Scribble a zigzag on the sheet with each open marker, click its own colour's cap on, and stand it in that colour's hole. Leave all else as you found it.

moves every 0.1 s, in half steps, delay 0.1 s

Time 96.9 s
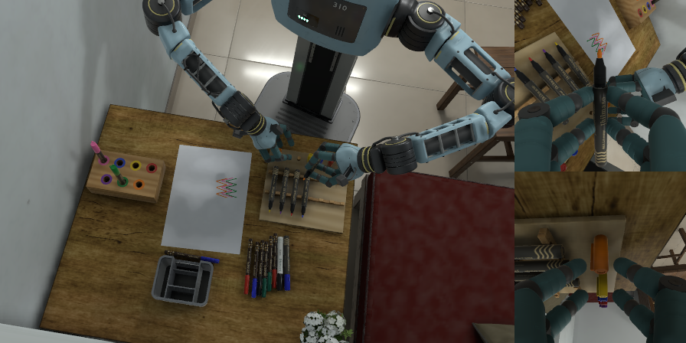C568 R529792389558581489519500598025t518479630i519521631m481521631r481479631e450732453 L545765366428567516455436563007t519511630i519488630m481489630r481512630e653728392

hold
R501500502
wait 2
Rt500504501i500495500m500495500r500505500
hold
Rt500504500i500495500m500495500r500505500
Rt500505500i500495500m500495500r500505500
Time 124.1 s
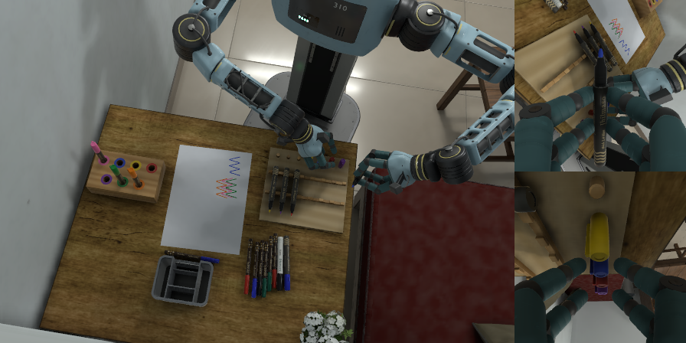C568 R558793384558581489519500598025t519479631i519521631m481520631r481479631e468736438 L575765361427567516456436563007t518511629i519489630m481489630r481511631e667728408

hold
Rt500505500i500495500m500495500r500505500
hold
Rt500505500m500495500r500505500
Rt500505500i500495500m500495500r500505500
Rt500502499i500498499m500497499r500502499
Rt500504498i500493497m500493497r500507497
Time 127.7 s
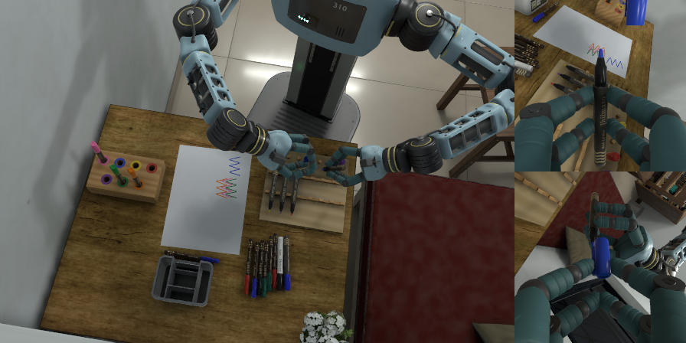C568 R538742356584553490549433556010t519488629i519514630m481504627r481495627e472725435 L557765364419558508486467593007t518511629i519489630m481489630r481511631e664729404

R511516480515516489500
R513518496t500536473i500449445
R511516503
R508510506499502498500
hold
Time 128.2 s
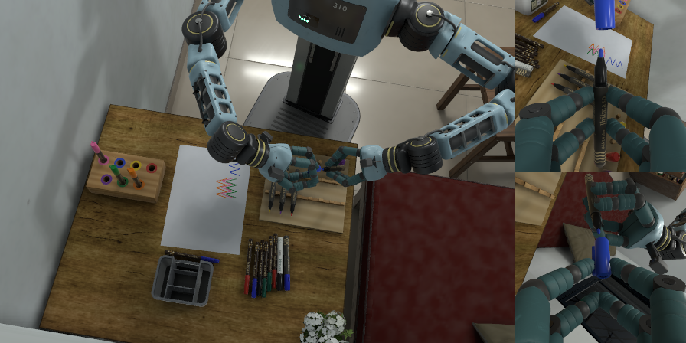C568 R540745351587548487549424543010t519488629i519514630m481504627r481495627e477728433 L557765364419558508486467593007t518511629i519489630m481489630r481511631e664729404

L499498503
R499500504500500500500
Re501492497
hold
hold
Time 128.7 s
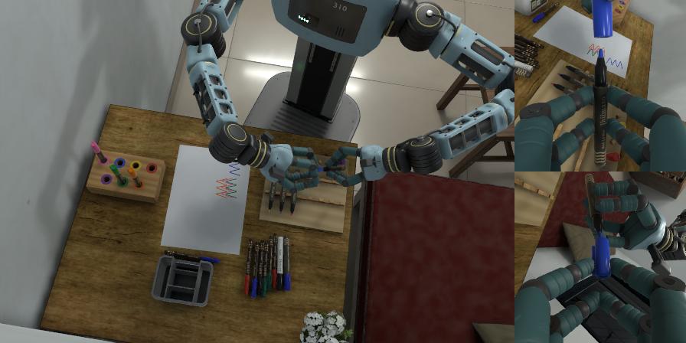C568 R541746351587548486549424543010t519488629i519514630m481504627r481495627e476729433 L557765364419558508486467593007t518511629i519489630m481489630r481511631e664729404

hold
hold
R503510503504500492500
R509522503508500487500
R513528507508500487500
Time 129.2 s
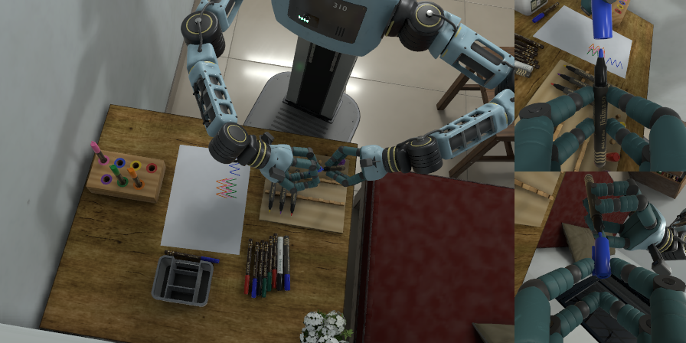C568 R541746351588546487547423542010t519488629i519514630m481504627r481495627e476728433 L557765364419558508486467593007t518511629i519489630m481489630r481511631e664729403

R516526510t499536474i500449444
R512518511
R509510510
R507502510
R509498510497500503500 Lt500466477m500548441r500451441
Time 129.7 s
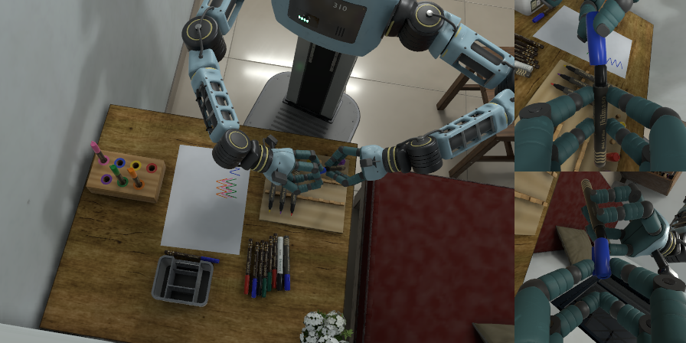C568 R543751352590543488544419540010t518488629i519514630m481504627r481495627e476733433 L557765364419558508486467593007t518511629i519489630m481489630r481511631e664729404

R510494512492502509500
R510496512486502517500
R510498512484502522500
R510500512484502522500
R507500510488502516500
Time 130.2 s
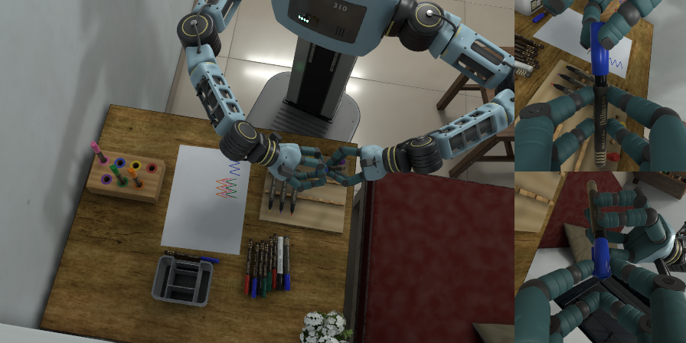C568 R545751354586549485550425544010t518488629i519514630m481504627r481495627e473731435 L557765364419558508486467593007t518511630i519489630m481489630r481511631e664729404

hold
hold
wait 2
R504504505
R507508508
R514518512t501536475i500450443
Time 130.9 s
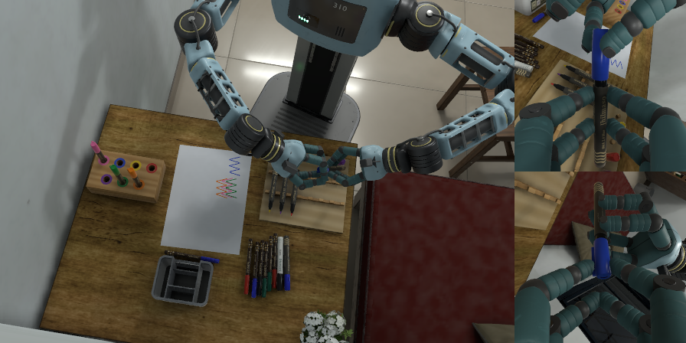C568 R546751354582554481555432547010t518488629i519514630m481504627r481495627e472729435 L557765364419558508486467593007t518511630i519489630m481489630r481511631e664729403

R517524514
R519524515e501506497
R519524515 L496494501498500501500
R516518512t500537471i500450447 Lt500463470i500549446m500549446r500451445
R511512509
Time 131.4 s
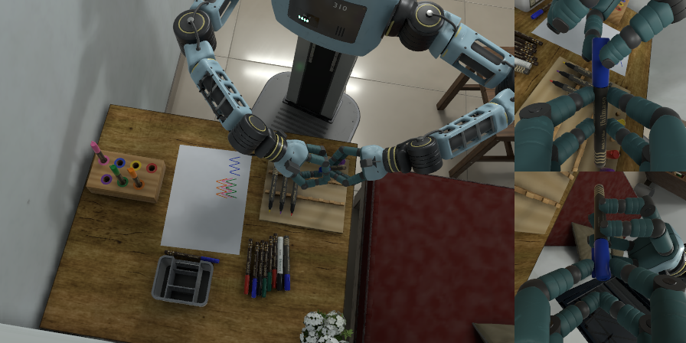C568 R548754356582554481556432547010t518488629i519514630m481504627r481495627e471730436 L558766365420559509486467593007t518512630i519489630m481489630r481511631e665729404

R503500503
R496490499
R492486496
R492486496
hold
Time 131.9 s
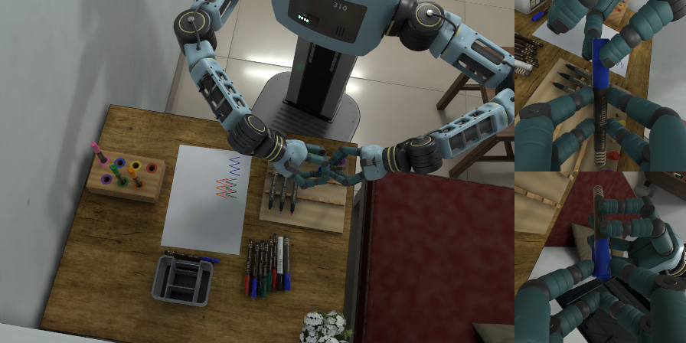C568 R548753355582554482555431547010t518488629i519514630m481504627r481495627e471729436 L557765365419559508486467593007t518511629i519489630m481489630r481511631e664729404

hold
hold
R496496501
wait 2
L499500503t500479488i500533478m500533478r500467478
R495496504 L497500503t499500500i500501500m500499500r500499500
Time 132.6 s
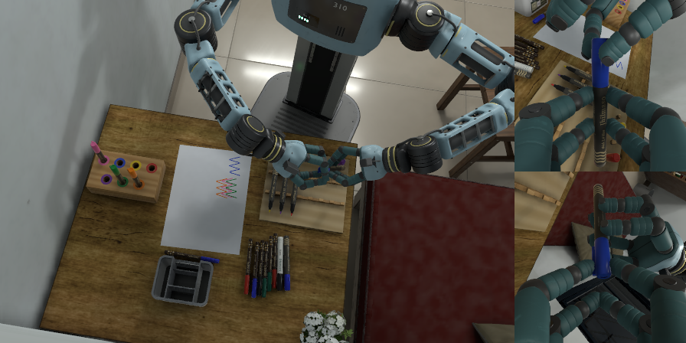C568 R547752355582554481555431547010t518488629i519514630m481504627r481495627e471729435 L557765364419558508486468593007t518511629i519489630m481489630r481511631e664729403

R493496504 Lt500502500i500498500m500498500r500502500
R492496502 L495500504t500504500i500496500m500496500r500504500
R492498502 L495500504
R492498502 L497498503
R487498506 L511490501t500499500i500499500r500502500
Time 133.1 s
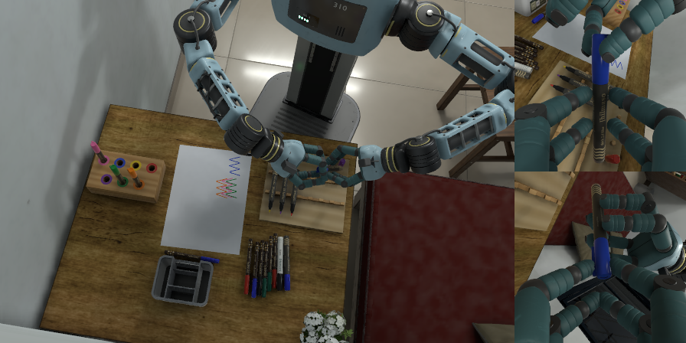C568 R546752355582554481555432547010t518488629i519514630m481504627r481495627e471729436 L556765364419558508486467593015t518516629i519484631m481484631r481515631e664729403

R473494508501500502500 L523482501502498499500t500499500r500501500
R445490513500506506500 L531482499505494496500i500498500m500499500r500502500
R415488516499512511500e447480533 L524488497508488491500t500502501m500498500r500502500e507498510
R387488520497520518500e430468551 L509500495513482488500t500503501i500497500m500497500r500502500e499500498
R369490524499526523500 L492510496516478485500t500504501r500502500e490502487
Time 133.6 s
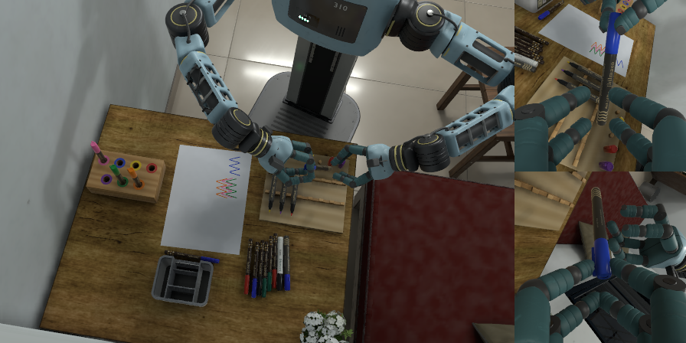C568 R536751356579557477560434545010t518488629i519514630m481504627r481495627e466728439 L561763363420560507481465592017t518516630i519483631m481483631r481518631e666728406

R363490526498532528500 L482518497519474481500e484500476
R363490526498534528500 L479522498519474481500e481500472
R363490526499534530500 L479522498519472481500e478500469
R363490526499534530500 L478522496519472481500e475500468
R362490526499534530500 L478522496519472481500e471500467
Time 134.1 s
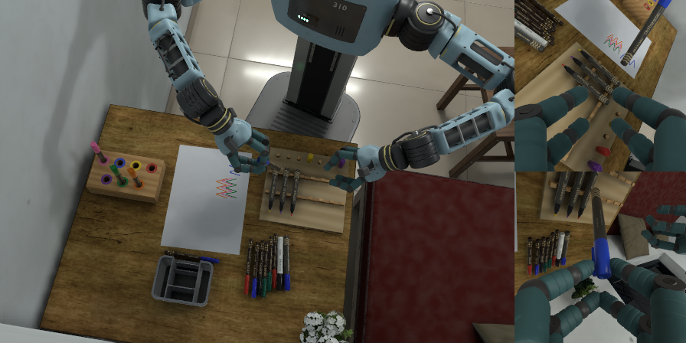C568 R510749359562568462578446532010t518488629i519514630m481504627r481495627e451720453 L558767362427568502462457582022t518519631i519481631m481481631r481519631e663728402

R363492526499534530500 L478522496519472481500e469500468
R363492524497532530500 L478522496519472481500e467498466
R363492524499532530500 L478522496519472481500
R363492524499534530500 L478522496519474481500
R363492524499534530500 L478522496519474481500
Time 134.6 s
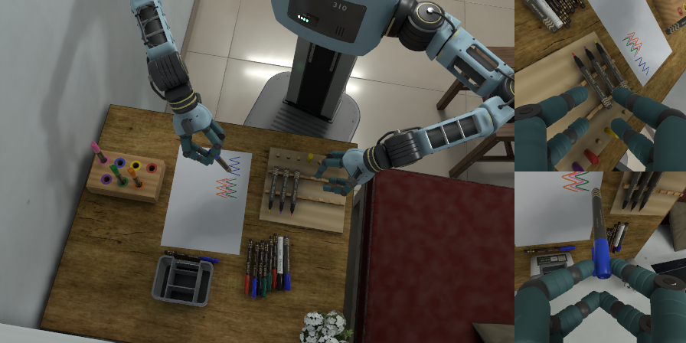C568 R478748364533578447594467510010t518488629i519514630m481504627r481495627e443714466 L553772361438578499440452564022t518519631i519481631m481481631r481519631e657728395

R365492525497534530500 L478524496519474481500
R365492523497534530500e489488539 L478524496519472481500
R365494523498534528500e492488536 L478524496519472481500
R365494523498532528500 L478522496519472481500
R364498528498526521500 L478522496519472481500
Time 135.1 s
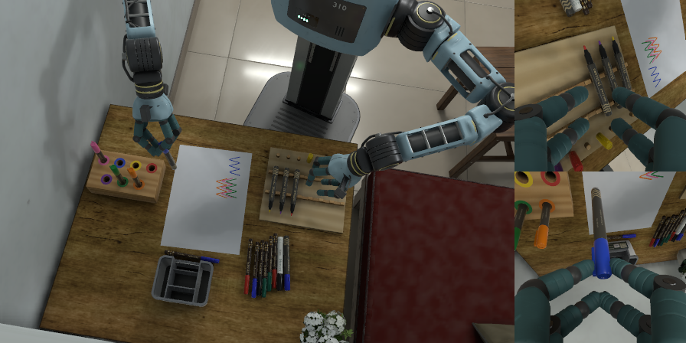C568 R449747368503581441598486487010t518488629i519514630m481504627r481495627e440711476 L549778359449586501423453543022t518519631i519481631m481481631r481519631e649728389

R365504530499520517500 L478522496519474481500
R370514532 L478524496517474482500
R382524532 L478526496517474482500
R412536525 L479534498514478485500e451500477
R445544517 L477542499512484490500e457502482
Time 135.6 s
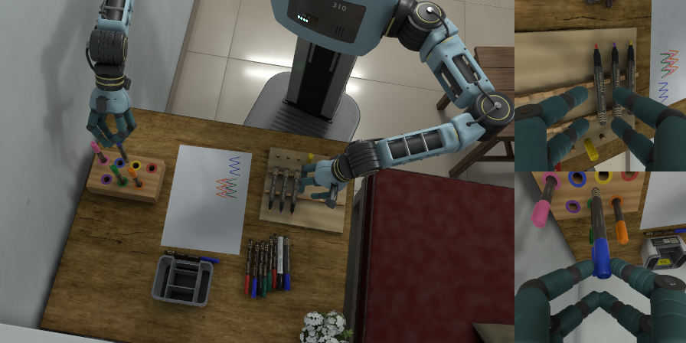C568 R424748373490580441597495476010t518488629i519514630m481504627r481495627e438714481 L544782358459591504412459523022t518519631i519481631m481481631r481519631e639728383

R473538508 L480544502
R491528505 L484538503
L492524502500498500500
L497512503
R503500501
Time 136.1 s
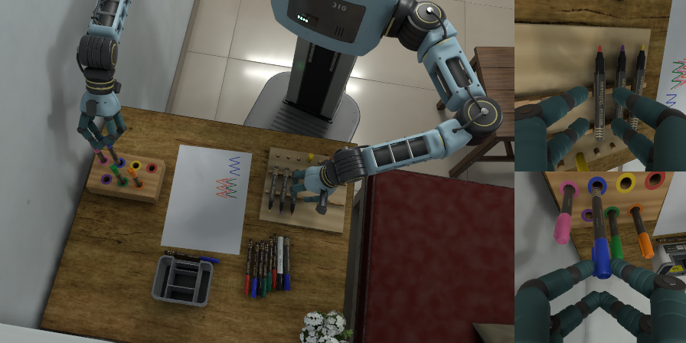C568 R416756375489580441597495476010t518488629i519514630m481504627r481495627e437717483 L540791358463593506409462515022t518519631i519481631m481481631r481519631e633729380

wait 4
L503498501
hold
R504498501 L504498499
L504498499
hold
hold
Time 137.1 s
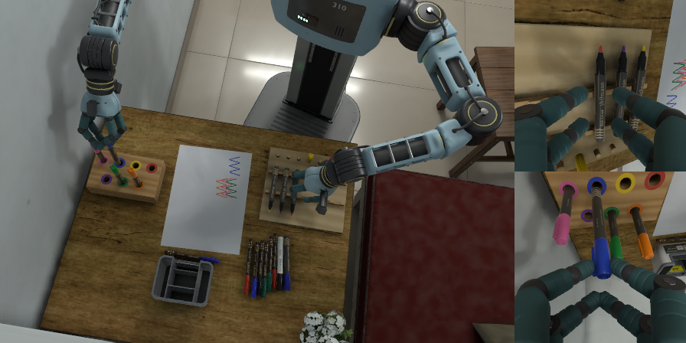C568 R416756375489580441597495476010t518488629i519514630m481504627r481495627e437717483 L540791358463593506409462514022t518519631i519481631m481481631r481519631e633729380

hold
R503498503 L501502502
R504502505 L499508503t501493498i500512496m500512496r500487496
R506506505 L495518504t501498500i500503500m500503500r500497500
R506512505 L491526505t500489496i500517493m500517493r500482493
R503512503e501496497 L489534504t500502501i500497501m500498501r500502501
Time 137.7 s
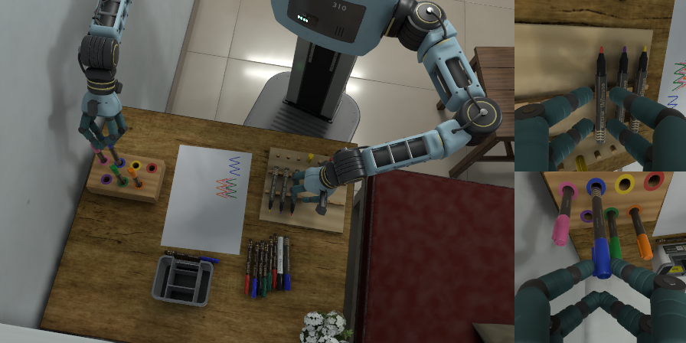C568 R417756375489580441597495476010t518488629i519514630m481504627r481495627e437717483 L540792358463593506409462514013t519515630i519487629m481487629r481513629e632730380

R503512503 L487534504t500502502i500496502m500496502r500505502
L489528504
L495518504t500502501m500495502
L499510503i500498501
hold
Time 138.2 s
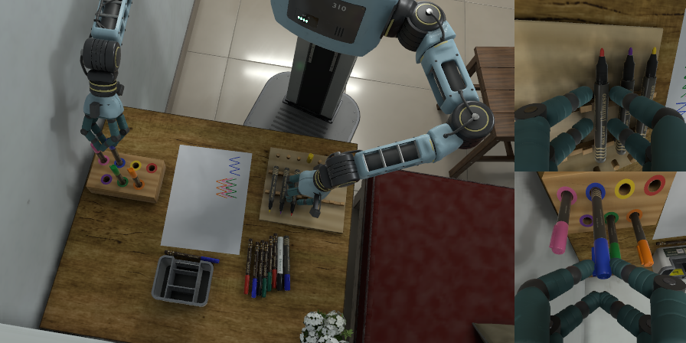C568 R417759375489580441597495476010t518488629i519514630m481504627r481495627e437717483 L537798359463593506408462514016t519516631i519485631m481485631r481516631e630732379

hold
hold
Lt500495500i500505500m500504500r500495500
hold
Lt500495500m500505500r500495500
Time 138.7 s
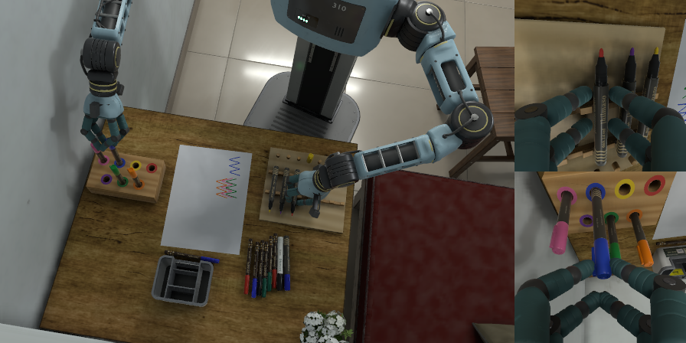C568 R417759375489580441597495476010t518488629i519514630m481504627r481495627e437717483 L537799359463593506408462514013t519515631i519485631m481485631r481515631e629733379

Lt500499499i500502499m500501499r500498499
Lt500483491i500526486m500525486r500474486
Lt500468479i500545464m500544465r500456464
L501498502t500461468i500550444m500550445r500450444
R501504502 L501490502i500550445m500549447r500451446
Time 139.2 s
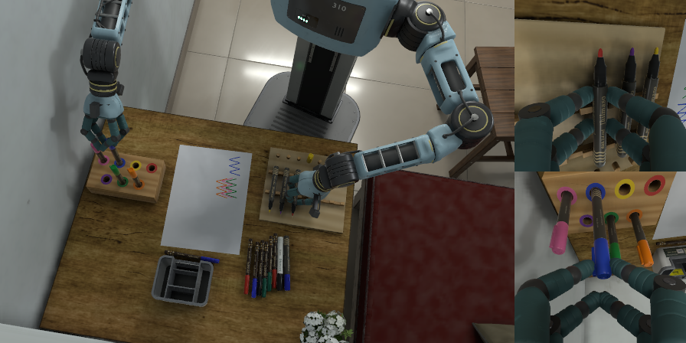C568 R417759375489580441597495476010t518488629i519514630m481504627r481495627e437717483 L537799359463593506409462514008t519512630i519488630m481488630r481512630e629733379

R500510500 L501478502t500463470
R497524499501500497500 L501462502t500464471
R497532499503500497500 L501450502
R497536499503500495500 L503452501
R497534499 L503460501
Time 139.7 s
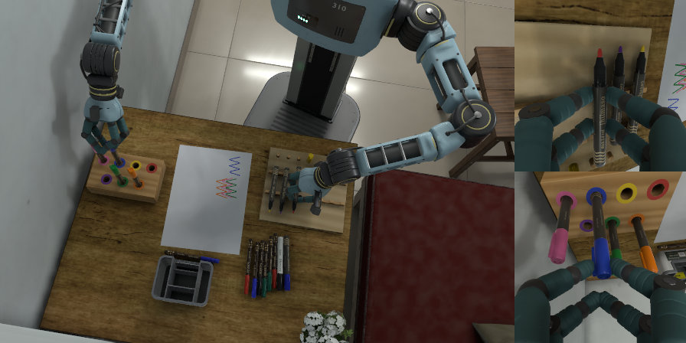C568 R416763375490581442597494476010t518488629i519514630m481504627r481495627e437718483 L537793359463593506409462514007t519511629i519488630m481488630r481511630e630731379

R498524501 L503476501
R501516502
hold
hold
hold
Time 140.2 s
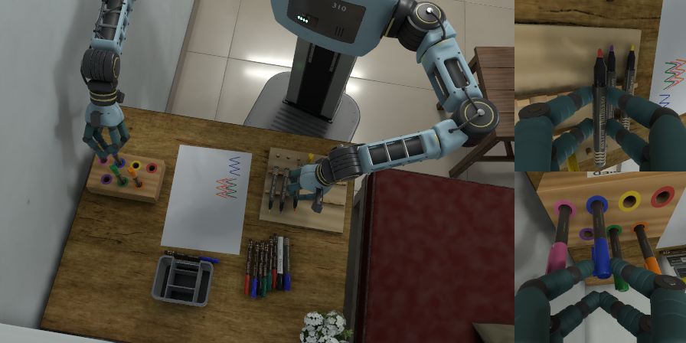C568 R416767375491581442597493476010t518488629i519514630m481504627r481495627e437720482 L537789359463593506409462514007t519511629i519488630m481488630r481511630e630729379

Rt501536472i501449446
hold
hold
hold
Rt500521489i501466479m500474481r500527481 L497498503504498501500
Rt499500500i500499500m500501500r500501500 L492496507507496502500
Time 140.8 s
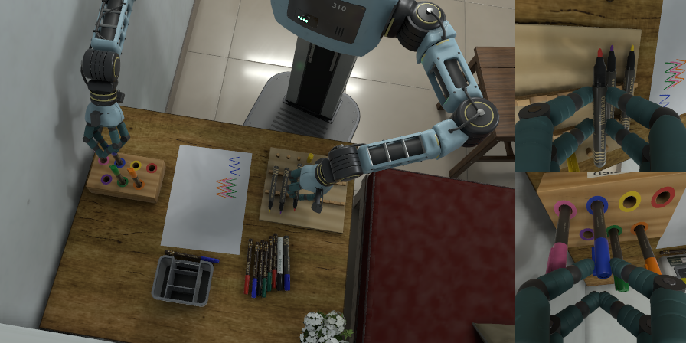C568 R416767375491581442597493476010t519488629i519514630m481504627r481495627e437720482 L537789359463593506409462514007t519511629i519488630m481488630r481511630e630729379

Rt500498500i500502500m500502500r500498500 L483494512514494504500
Rt500496500i500504500m500504500r500496500 L476494518518492505500
L471494520523490506500
Rt500498500 L469494522525488507500
R503492501m500507501r500494501 L469492520526486509500
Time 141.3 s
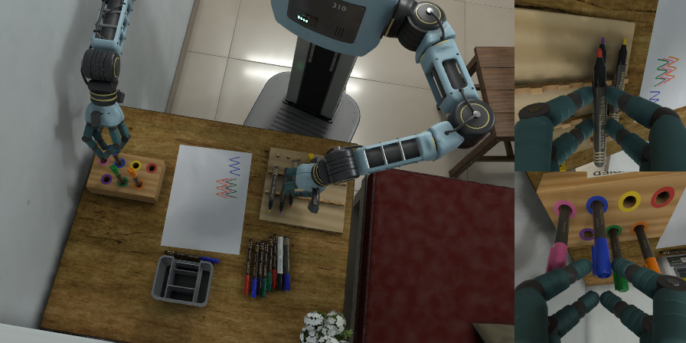C568 R416767375491581442597493476018t518484629i519519631m481508627r481491628e437720482 L533788361460591513409459506007t519511629i519488630m481488630r481511630e628730379

R503484501t500498501m500509502r500492502 L469492522528486508500
R507468502503496501500t500497502m500510503r500492503 L469492522526488509500
R511456503505492503500i500501500r500493502 L469492522526488509500t500464472i500549444m500549446
R525460505508482504500t500497501m500505502 L469492522526488509500e478510496
R538472507511472507500 L469492522527488506500e480508498
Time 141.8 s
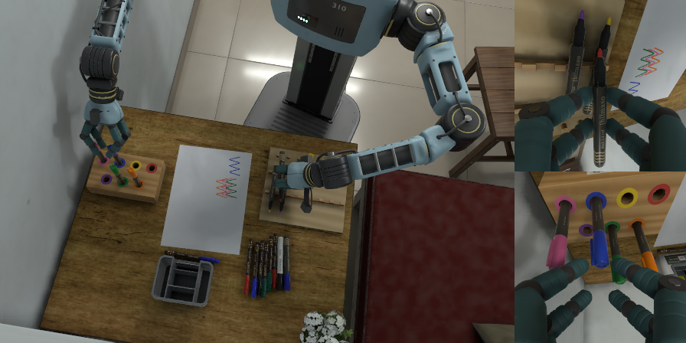C568 R417763375492582443597494478022t518481631i519520631m481517630r481483630e437719482 L526787366453585526412454490007t519511629i519488630m481488630r481511630e624733378

R549488510516462510500 L467492523527488506500
R554496512518458511500 L467492523525486507500
R556500512518454511500 L469492522526486509500
R558500511518454511500m500501500 L469492522526486509500
R558502511518454511500e508488479 L469494522526488509500
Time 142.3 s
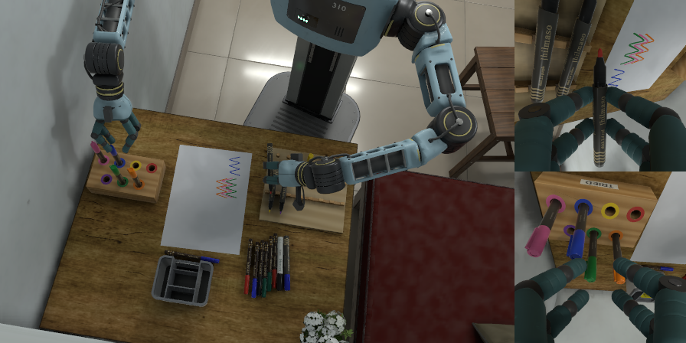C568 R426760377500587451600502502025t518479631i519520631m481520631r481480631e437717480 L519785370446576536416454473007t519511629i519488630m481488630r481511630e620735377

R558502511518454511500 L469494522526488509500
R558502511518454511500 L468496525525488507500
R559502513518454511500 L466498525523488507500
R559502513518456511500 L461508529518492505500
R558502511518456511500 L454518533512494505500
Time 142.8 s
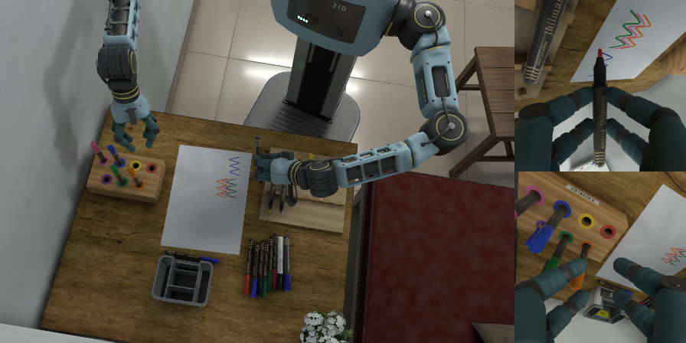C568 R438761379506593463593508536025t518479631i519520631m481521631r481480631e439715476 L512784375439565544421456457007t519511629i519488630m481488630r481511630e617739377

R558500511518454511500 L447528538
R558504511519454513500 L444536541
R556518512519454513500 L445538538
R552540511518456511500e514500464 L450538534
R547574509518454511500e513512462 L464532526
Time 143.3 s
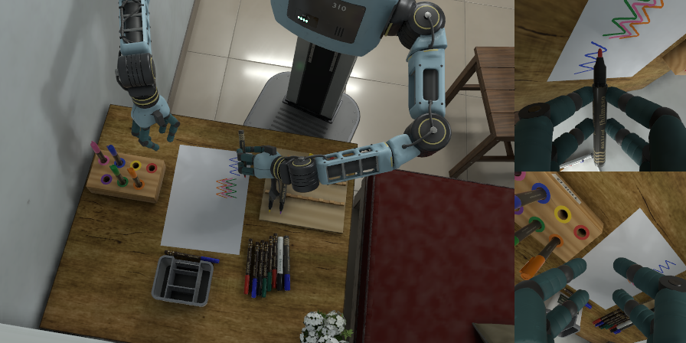C568 R449763382507597478576509565025t518479631i519520631m481521631r481480631e441714471 L501790382437562547423457453007t519511629i519488630m481488630r481511630e608744378

R542604508518454511500e514524458 L478528517
R540626508518454511500e515536455 L492522509t500464473
R540632508518456511500 L499514504
R536626508516462510500 L501506502
R530614508511468509500
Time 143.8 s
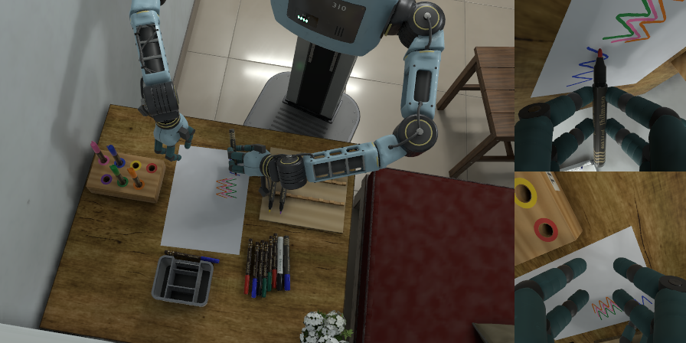C568 R458783384504600494550504587025t518479631i519520631m481521631r481480631e444718463 L495796385437562546423457453007t519511629i519488630m481488630r481511630e603747379

R518590505508478506500
R511566503
R505540503
R503522501
hold
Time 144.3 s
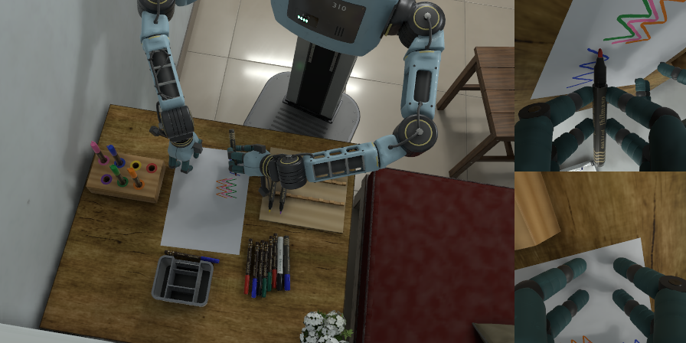C568 R462802385500600500536500593025t518479631i519520631m481521631r481480631e447726457 L495796385436562546423456453007t519511629i519488630m481488630r481511630e603747379

hold
R501504502
R501504502500500500500
hold
Ri500500501
Rm500500501 L485500505
L454500514
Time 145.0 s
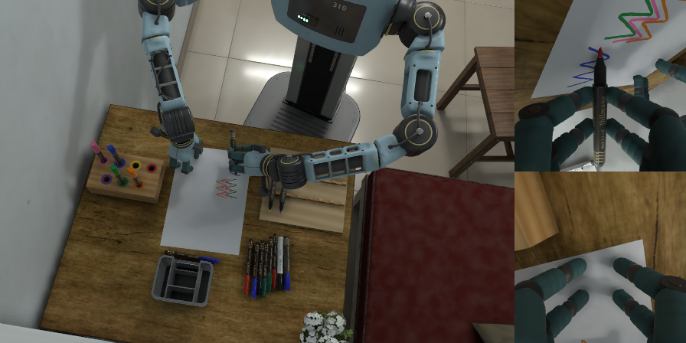C568 R462803385500600500536500593025t518479631i519520631m481520631r481480631e447727457 L495796386436562546423456453007t519511629i519488630m481488630r481511630e603747379

L443500520
L455500516
Rt500500501 L496500514
Ri500501500 L543500516
L560500517
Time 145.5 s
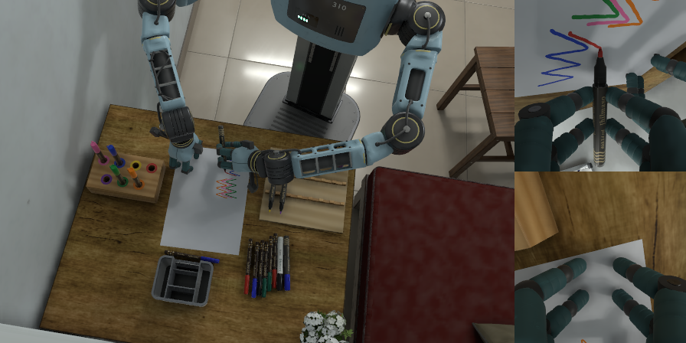C568 R462803385500600500536500593024t518479631i519520631m481520631r481480631e447727457 L488796388437562546423456453007t519511629i519488630m481488630r481511630e596747380

Ri500501500 L548500512
L505500511t500464474i500549443m500549445
L459500517
Rm500501500 L443500520
L455500516
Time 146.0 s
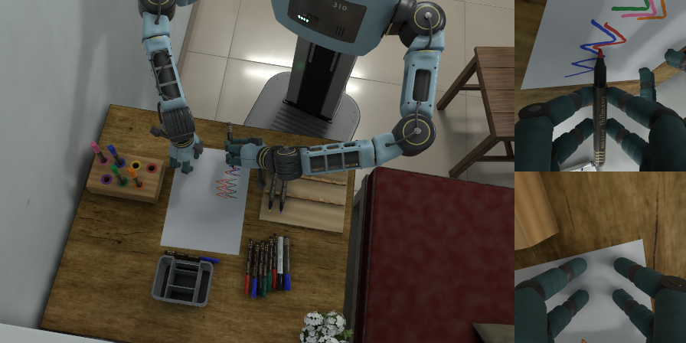C568 R462803385500600500536500593025t519480632i519521631m481520631r481480631e447727457 L492796391436562546423456453007t519511629i519488630m481488630r481511630e602747379

Rt500499500 L495500512
Ri500499500 L542500514
L560500517
L548500514
Rt500499500 L506500513
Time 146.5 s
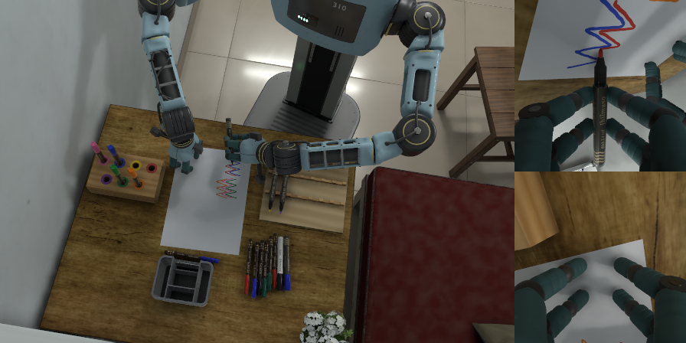C568 R462803385500600500536500593025t519480631i519521631m481521631r481480631e447727457 L493796394436562546424456453007t519511629i519488630m481488630r481511630e602746379

L459500517e456498505
L441500520
L455500516
L498500513
L543500516
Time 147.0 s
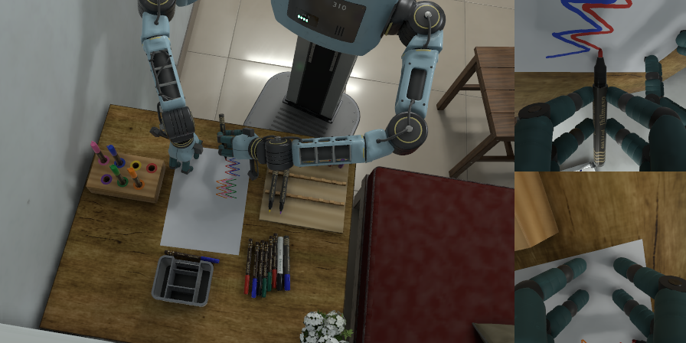C568 R462803385500600500536500593025t519479631i519521631m481520631r481480631e447727457 L488796397437562546423457453007t519511629i519488630m481488630r481511630e598746380

L559500515
L546500513
L523492506
L509478501
R501498502 L515458495496504501500
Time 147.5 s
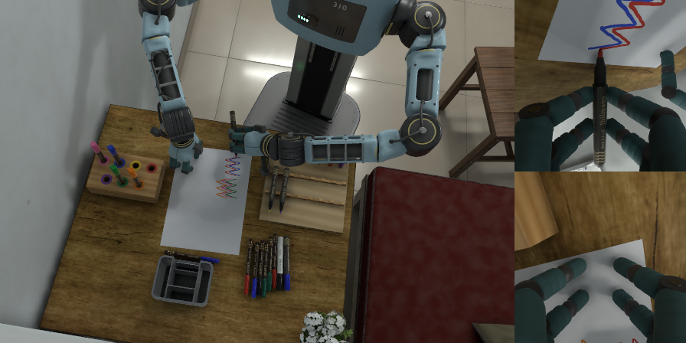C568 R462803385500600500536500593025t519479631i519521631m481520631r481480631e447727457 L496795400436562546424456453007t519511629i519488630m481488630r481511630e605745378

R501488502 L533438485489508505500
R506466500 L561428473480514508500
R515436502497500497500e497470505 L587426463471518513500
R540422500497498490500m500499500 L607430454465522515500
R571430501495494483500 L617432451461524516500
